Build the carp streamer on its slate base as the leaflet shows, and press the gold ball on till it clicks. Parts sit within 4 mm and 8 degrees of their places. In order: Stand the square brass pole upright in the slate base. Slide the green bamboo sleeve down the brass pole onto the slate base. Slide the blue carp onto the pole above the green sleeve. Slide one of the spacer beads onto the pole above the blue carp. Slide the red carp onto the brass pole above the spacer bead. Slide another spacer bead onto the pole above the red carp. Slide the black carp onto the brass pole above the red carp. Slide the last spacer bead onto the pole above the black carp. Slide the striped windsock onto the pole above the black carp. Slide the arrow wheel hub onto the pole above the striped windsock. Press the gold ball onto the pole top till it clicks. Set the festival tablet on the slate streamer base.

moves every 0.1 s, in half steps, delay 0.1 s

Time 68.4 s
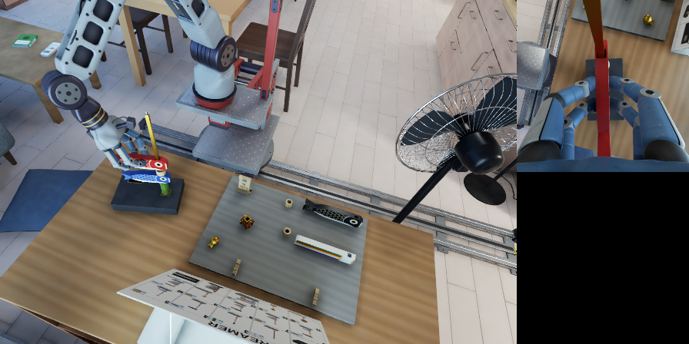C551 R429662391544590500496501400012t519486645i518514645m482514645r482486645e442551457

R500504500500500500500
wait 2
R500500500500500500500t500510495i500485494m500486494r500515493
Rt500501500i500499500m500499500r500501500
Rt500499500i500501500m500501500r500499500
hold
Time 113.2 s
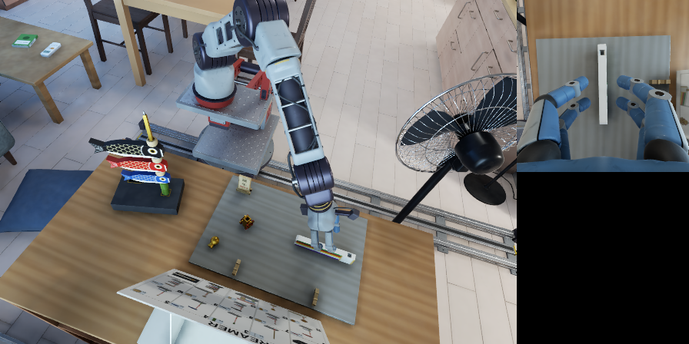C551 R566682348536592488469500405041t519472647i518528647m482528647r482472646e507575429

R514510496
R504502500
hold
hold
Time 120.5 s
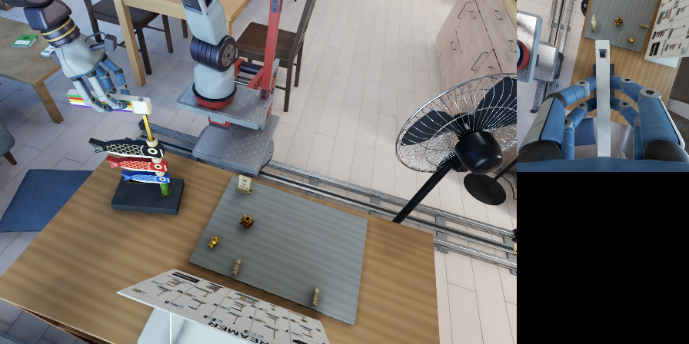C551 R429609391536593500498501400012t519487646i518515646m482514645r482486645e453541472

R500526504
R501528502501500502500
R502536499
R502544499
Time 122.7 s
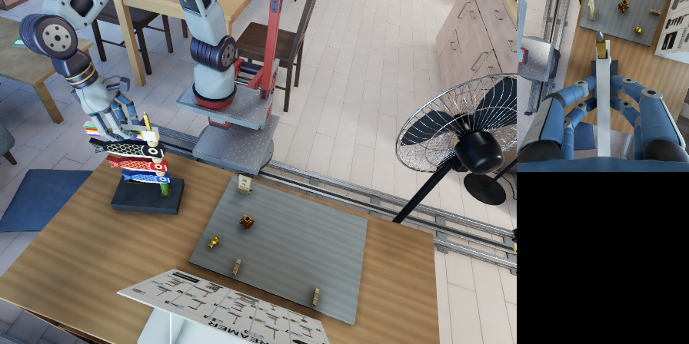C551 R429633391535594500498501400016t519485646i518517646m482517646r482484646e451543469

Ri500507500m500507501r500493501
Ri500505500m500504501
Ri500502500
hold
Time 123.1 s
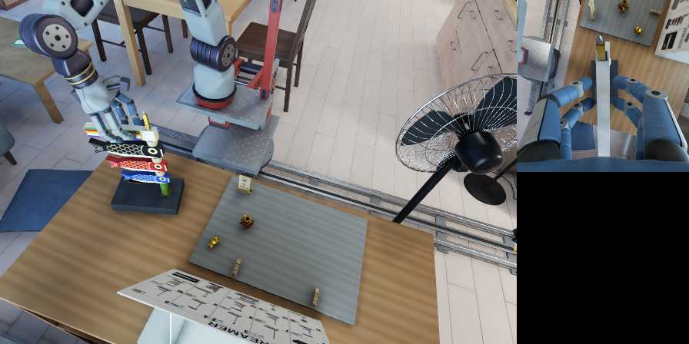C551 R429633391535594500498501400031t519477647i518523646m482523647r482477646e451543469

Rt500500501
hold
Rm500501500
R499496498t500498500i500502500m500502500r500498500
R492478498t500495500i500505500m500506500r500494500
R487456494t500494500i500506500m500506500r500493500
R488438474r500495500
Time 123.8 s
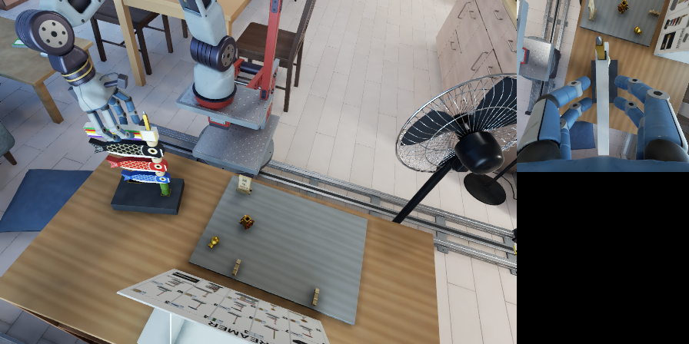C551 R428629391535594500498501400037t519473647i518526646m482526647r482474646e451543469

R497432452502500499500
R516448430502496496500
R538474418501492494500
R561510422502486492500
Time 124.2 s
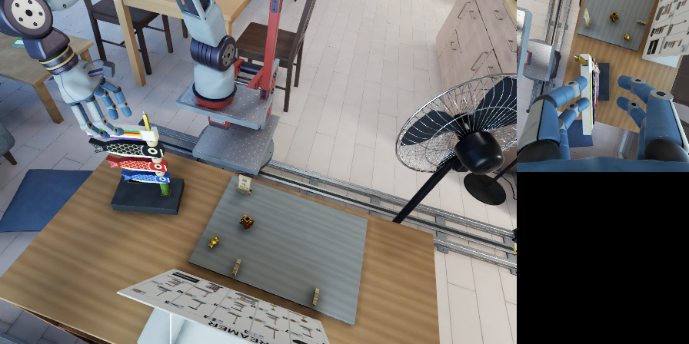C551 R431617377537593502501502400043t519470647i518530646m482529647r482470646e449547460

R576536437502482489500
R582554449504480488500
R582562461504478488500
R581568471503478486500
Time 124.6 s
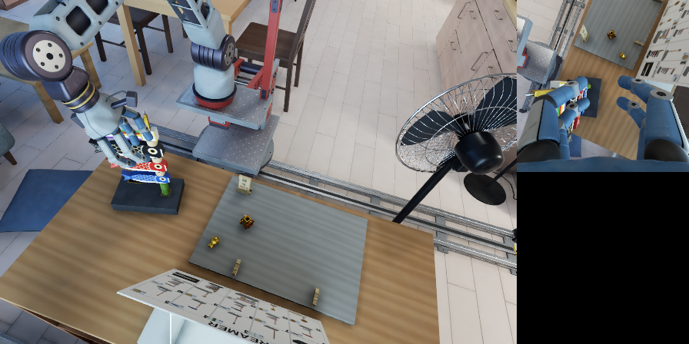C551 R446625367543590510514504401043t519470647i518530646m482530647r482470646e450552450

R581570481503480486500
R581574488504480488500
R581574493504478488500
R582574497501478487500
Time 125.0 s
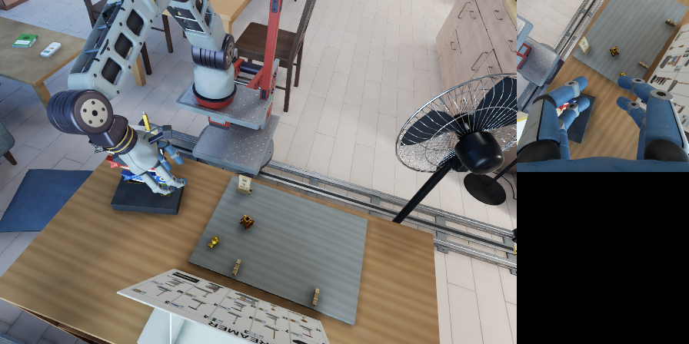C551 R464641364549585520530505405043t519470647i518530646m482530647r482470646e454559440

R581574500501480487500
R579574501504480488500
R579576501504478488500
R580576503504478488500
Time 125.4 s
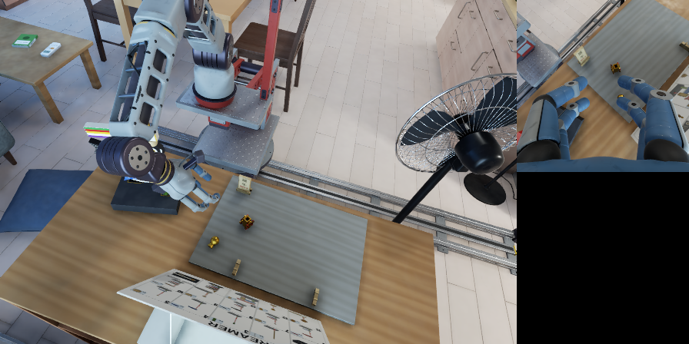C551 R484659364552579532548504412043t519470647i518530646m482530647r482470646e462568428

R580576505504480488500
R578576507504480488500
R575572506502480489500
R564562506503482491500
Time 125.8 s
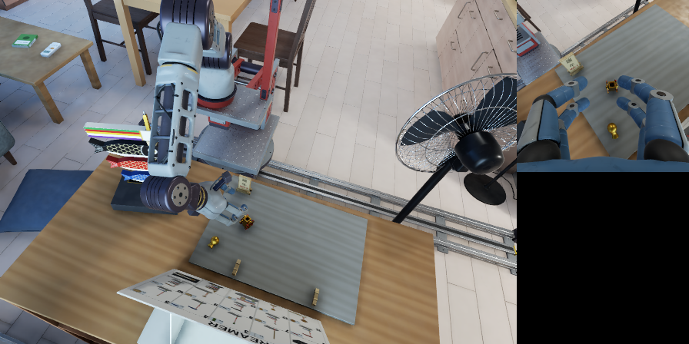C551 R499674365553574542560502420043t519470647i518530646m482530647r482470646e468576421

R549548506502486492500
R528528503
R513510501501498497500
R504504500
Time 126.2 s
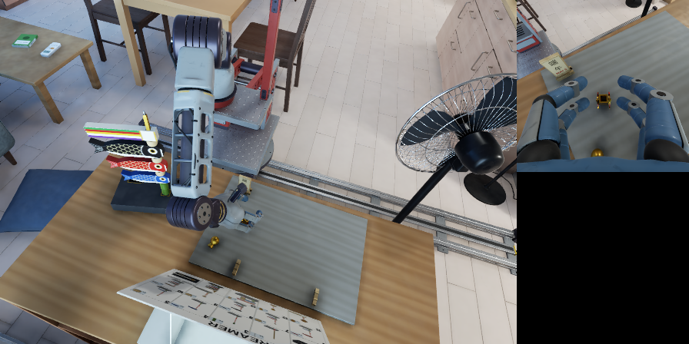C551 R508682367553571547566500425043t519470647i518530646m482530647r482470646e473585415

R502502499500500500500
hold
hold
hold
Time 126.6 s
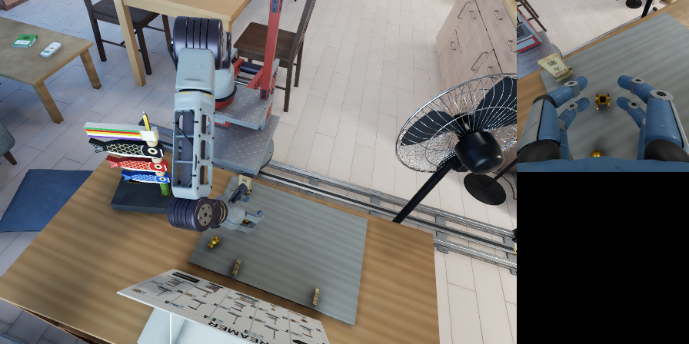C551 R509682367553571547567500425043t519470647i518530646m482530647r482470646e474585415

R502520503
R504538507
R505546508
R505542508
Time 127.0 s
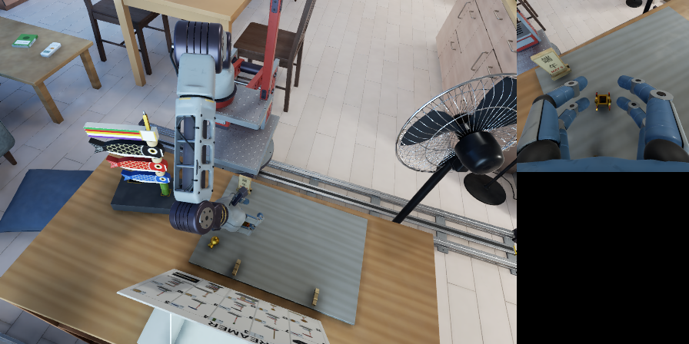C551 R510689368553571547567500425043t519470647i518530646m482530647r482470646e474588413

R506540506
R505532504
R504520502
hold
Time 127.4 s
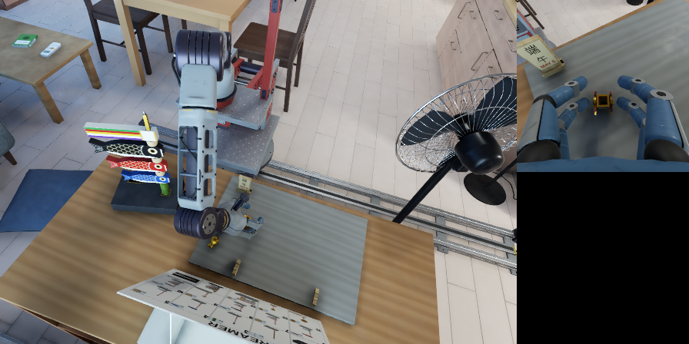C551 R511696369553571547567500425043t519470647i518530646m482530647r482470646e475591412

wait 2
Rm500497501r500503501
Rm500493499r500507499
hold
Rm500493498r500507498
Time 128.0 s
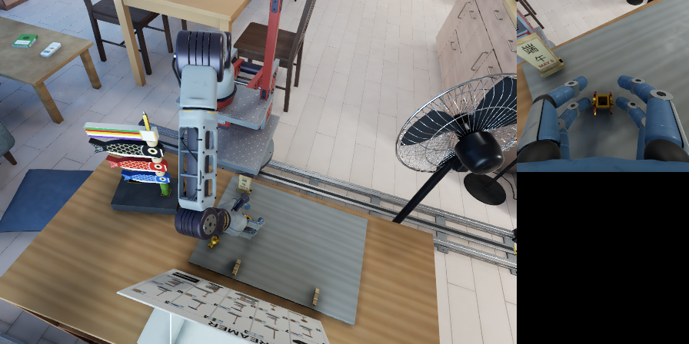C551 R511696369553571547567500425043t519470647i518530646m482525647r482474646e475591412

Rm500493498r500507498
Rm500493498r500507498
Rm500493498r500507498
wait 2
R497474499
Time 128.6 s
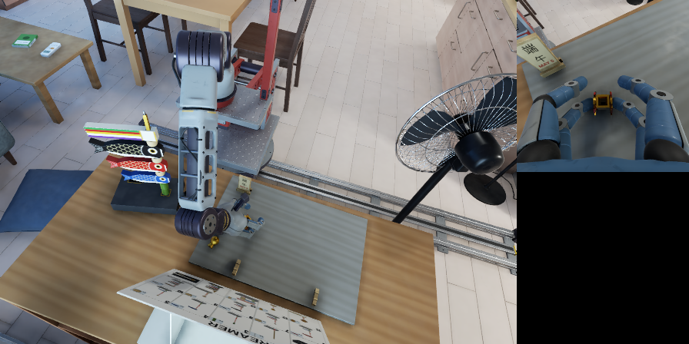C551 R511696369553571547567500425043t519470647i518530646m482520645r482480645e475591412

R494446502498502501500
R483422506498504501500
R469412511500508500500
R455404515502510499500
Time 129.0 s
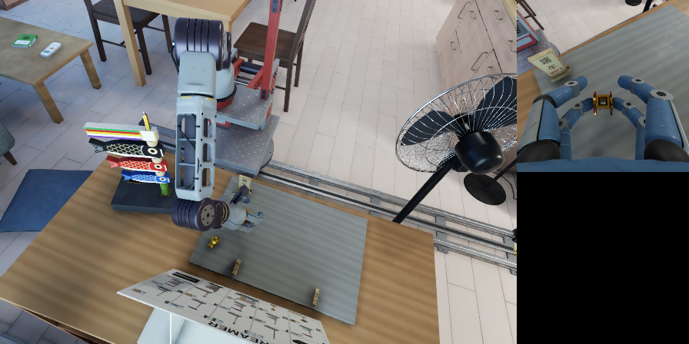C551 R508683369554571545565500424043t519470647i518530646m482520645r482480645e472580418

R448402519502512499500
R443400523500514500500
R442400521500514500500
R442402521500514500500
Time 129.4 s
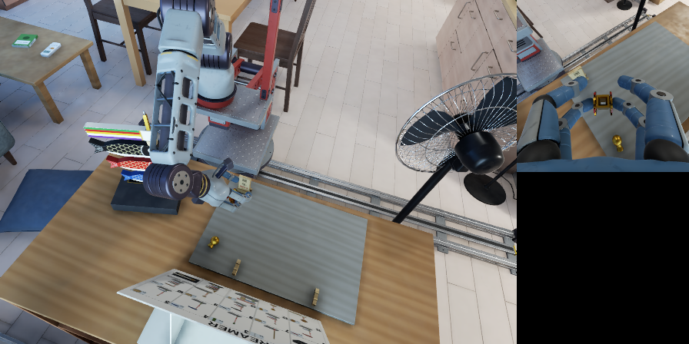C551 R498664373558571540558499418043t519470647i518530646m482520645r482480645e467569427

R440404522502514499500
R437404524502518499500
R434408524503520501500
R433408525501522502500
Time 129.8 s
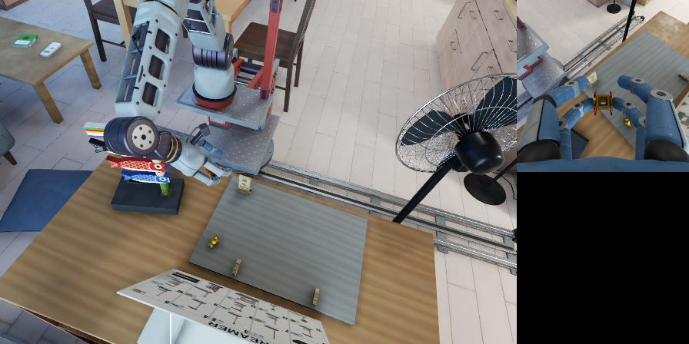C551 R485643378562571533547499412043t519470647i518530646m482520645r482480645e460557440

R430412524500526500500
R426412526500528500500
R425416525503530501500
R422420527503534501500
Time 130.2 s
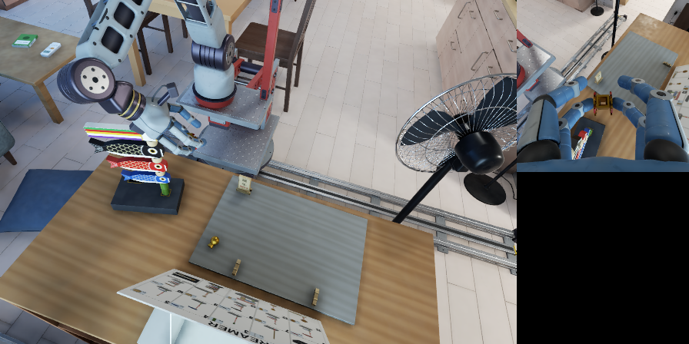C551 R468621383568571519527500404043t519470647i518530646m482520645r482480645e454547458

R422424527500536500500
R433436525500532500500
R447454518500526500500
R468474509500516500500
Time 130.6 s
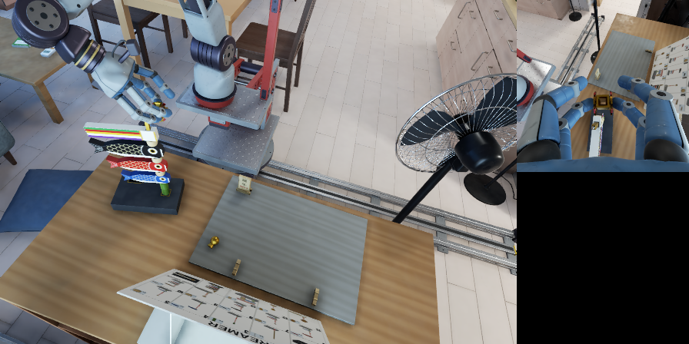C551 R454607388570571503504500400043t519470647i518530646m482520645r482480645e452543468

R486488504
R496496500
hold
hold
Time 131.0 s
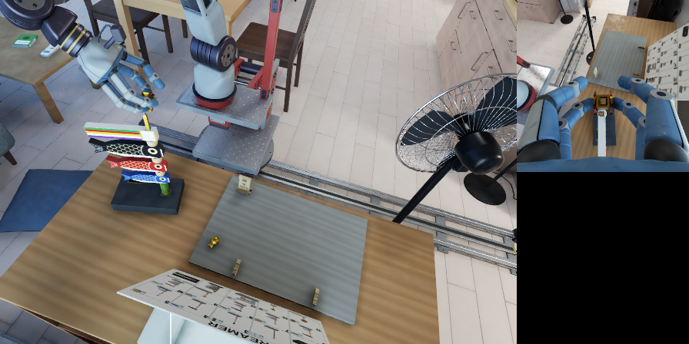C551 R449603389570571498497500400043t519470647i518530646m482520645r482480645e451542471

hold
hold
hold
R500502500
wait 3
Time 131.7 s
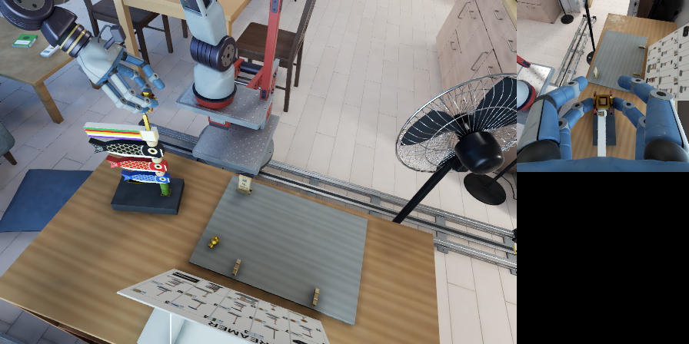C551 R449603389570571498497500400043t519470647i518530646m482520645r482480645e451542470

R490508507
R479518511499502498500
R479524509
R489524505
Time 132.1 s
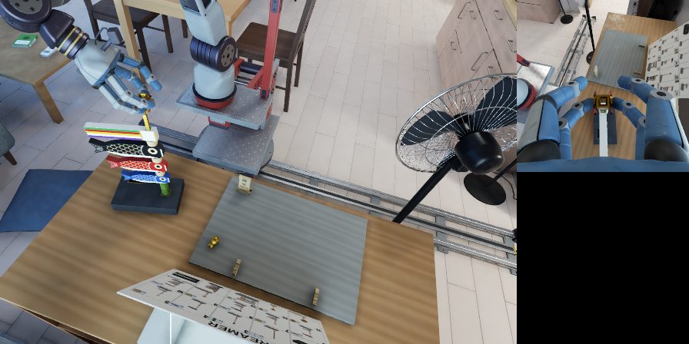C551 R446606390571571497496500400043t519470647i518530646m482520645r482480645e450542471

R497526502
R498526501
R500526500
R500524500
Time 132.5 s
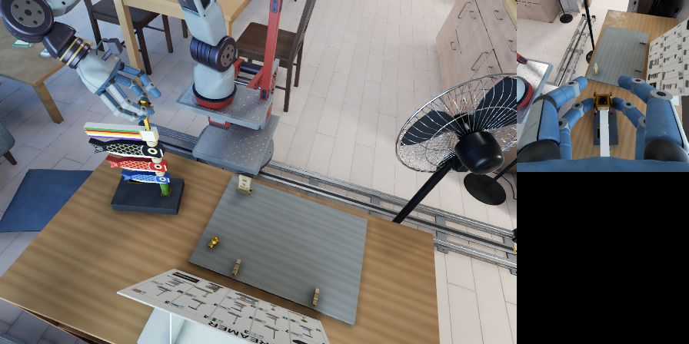C551 R445612391571570498496500400043t519470647i518530646m482520645r482480645e449543470

R500522500
R500522500
R502522499
R502522499
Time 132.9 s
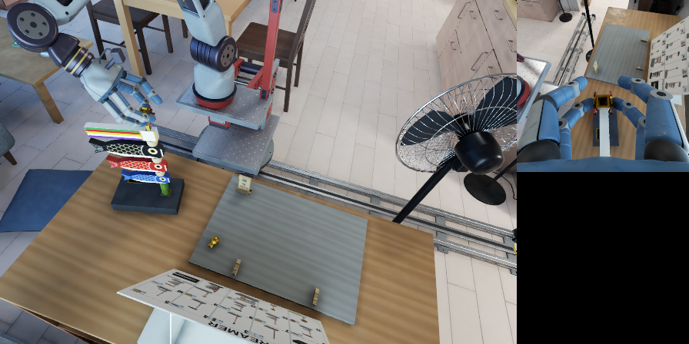C551 R445617391571571497496500400043t519470647i518530646m482520645r482480645e448543469

R500522500
R500520500
R500510500
R500502500
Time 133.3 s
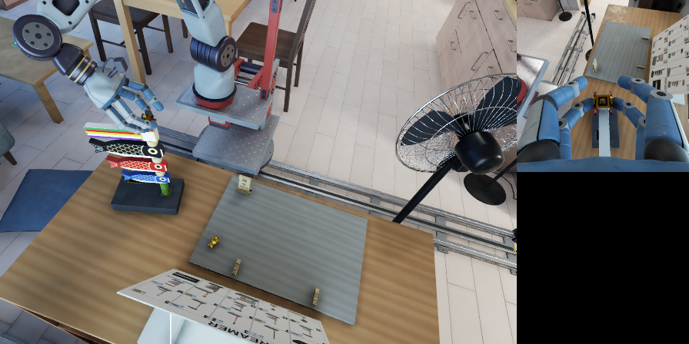C551 R445621391571570497496500400043t519470647i518530646m482520645r482480645e448544467

hold
hold
Rm500503499r500497499
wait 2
Rm500505500r500495500
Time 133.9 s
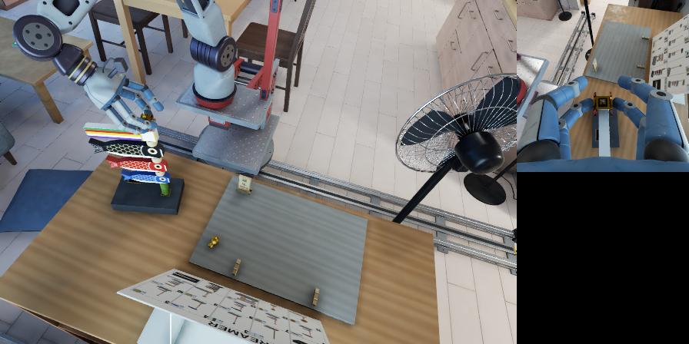C551 R445621391571571497496500400043t519470647i518530646m482522644r482478644e448544467

Rm500507501r500493501
Rm500505501r500495501
Rm500503501r500498501
Rm500501501r500500501
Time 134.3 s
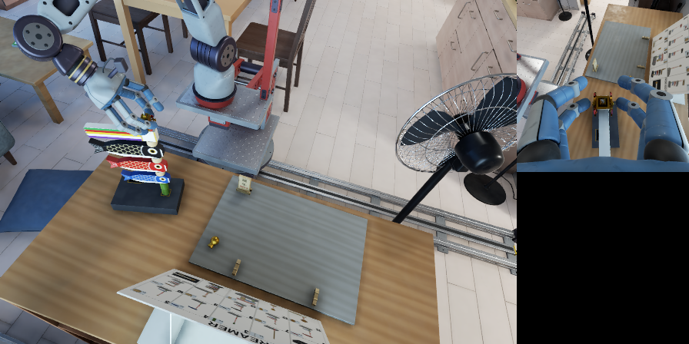C551 R445621391571571497496500400043t519470647i518530646m482530646r482471646e448544467

Rm500501501r500500501
Rm500501501
Rr500499501
hold
R498498501t500501500i500499500m500499500
R488480500
R482460498499498503500
R507444493499492510500
R542438487500484519500
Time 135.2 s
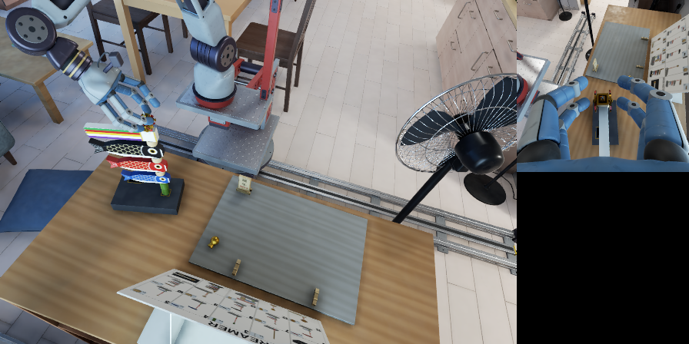C551 R443615390570572498498500400042t519471647i518529646m482529646r482471646e449543469

R573464477499478524500
R586504468497474528500
R581542464494472528500
R567566464492472524500
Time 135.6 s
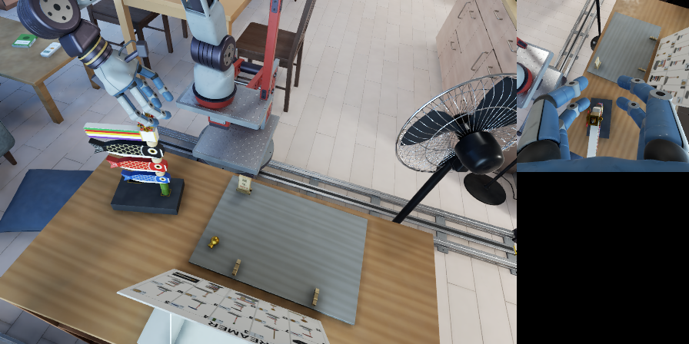C551 R459611385554584508515499401041t519471647i518529646m482529646r482471646e458542467

R549576466493476519500
R539568472494482516500
R526552481496488512500
R517538486497490509500
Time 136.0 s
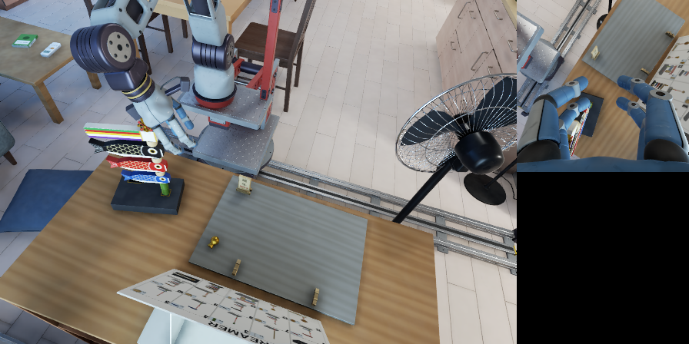C551 R468625379541590511530498405041t519471647i518529646m482529646r482471646e462544461

R518544484495490508500
R526558478495486510500
R534576471493480514500
R536590467490476518500
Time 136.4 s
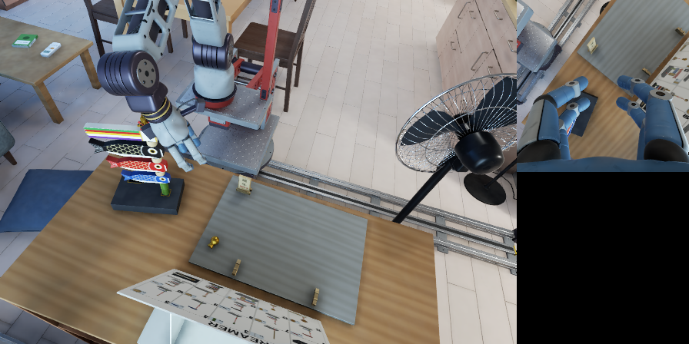C551 R472636375534593512539498408041t519471647i518529646m482529646r482471646e464547456

R537594464490474518500
R535594463489472517500
R533596462488472518500
R530596462488472518500
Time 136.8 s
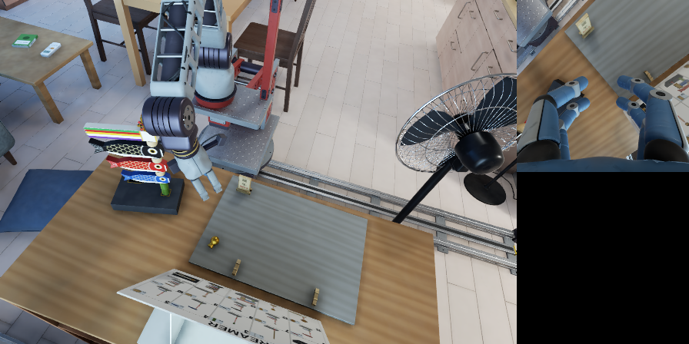C551 R481659367517598510559498419041t519471647i518529646m482529646r482471646e472555443

R529596460486470516500
R527592461488470515500
R524578468489474512500
R517560475489480509500
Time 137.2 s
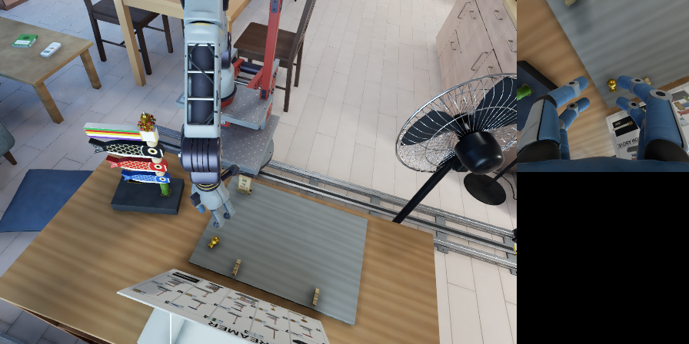C551 R487679358504600504575500434041t519471647i518529646m482529646r482471646e478564432

R509534485493488507500
R503516493497494502500
hold
R500500500
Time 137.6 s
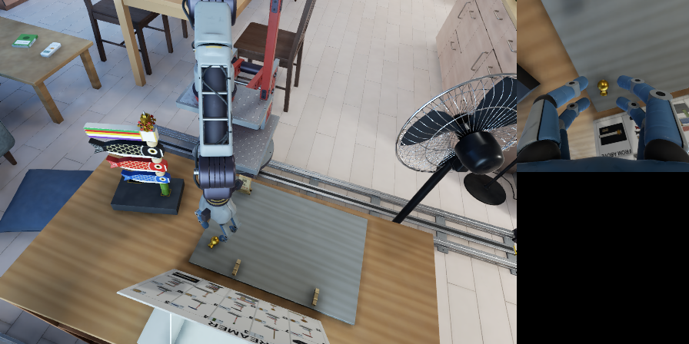C551 R488686355500600500580500440041t519471647i518529646m482529646r482471646e480567430

hold
hold
hold
R501522502500498500500
R501544502500496500500
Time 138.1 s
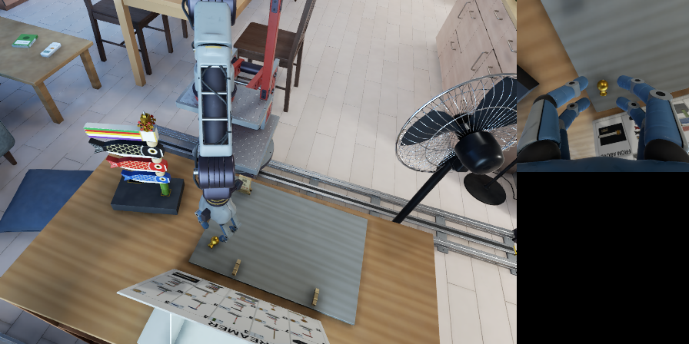C551 R488686355500600500580500441041t519471647i518529646m482529646r482471646e480567430

R501552502500496500500
R498546501
R500542500500498500500
R500536500
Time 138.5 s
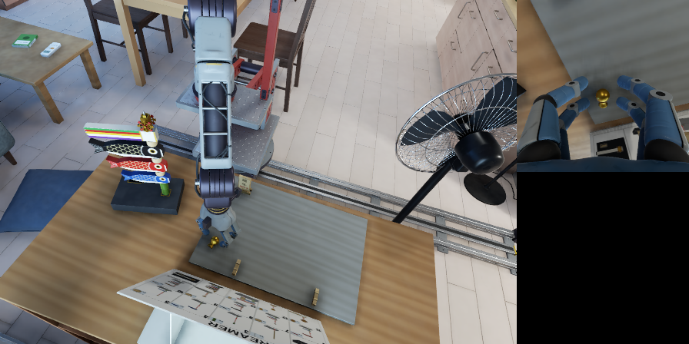C551 R488697355500600500582500442041t519471647i518529646m482529646r482471646e480571426

R500522500
hold
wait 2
Rm500498501r500502501
Rm500494499r500506499
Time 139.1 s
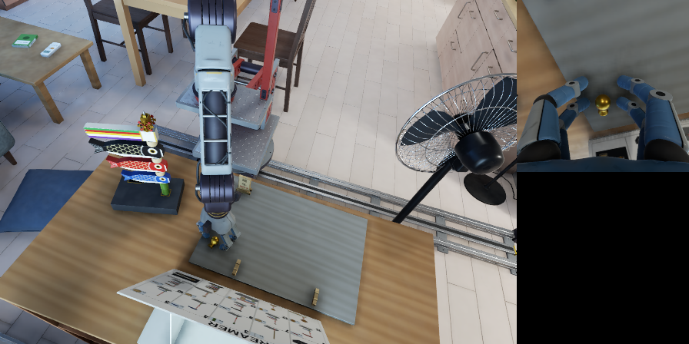C551 R488701355500600500582500443041t519471647i518529646m482529646r482471646e481574423

hold
Rm500494499r500506499
Rm500494499r500506499
Rm500494498r500506498
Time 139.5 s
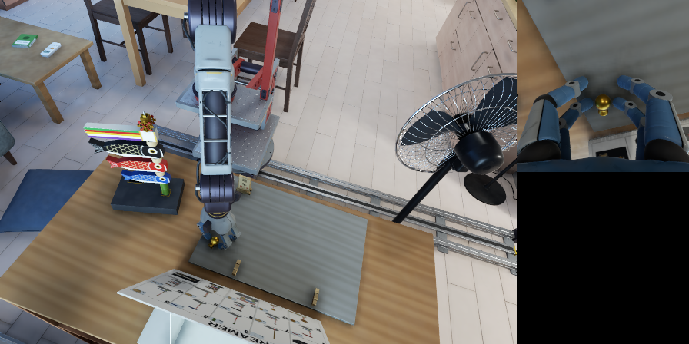C551 R488701355500600500582500443041t519471647i518529646m482523646r482477646e481574423

Rm500494498r500506498
Rm500494498r500506498
hold
Rm500495498r500505498
Rm500495498r500505498
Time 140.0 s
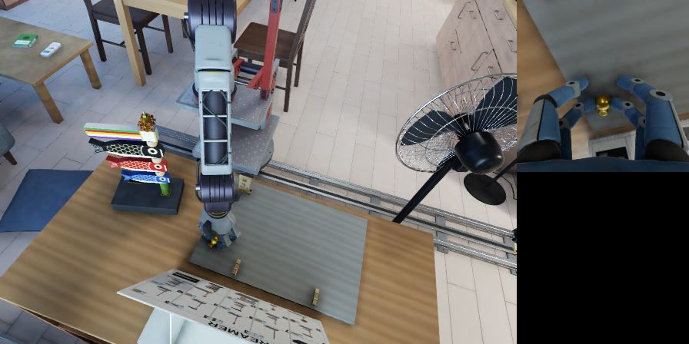C551 R488701355500600500582500443041t519471647i518529646m482518644r482482644e481574423

hold
R500496500
R500476500
R499454503501496502500
R494432509509486506500
R488418518515476509500
